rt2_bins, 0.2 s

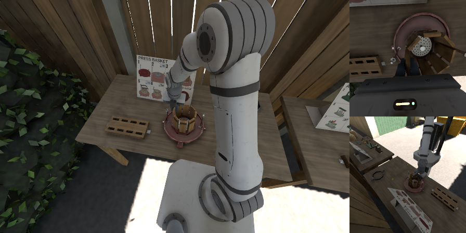R 440 269 168, 0 1 -100, 4 -100 -1, 13. Base. Camera -7 166 784, 54 12 -83, 22 -98 0

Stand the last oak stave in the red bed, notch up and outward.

0 128 128 121 128 128 128 255 128 128 128
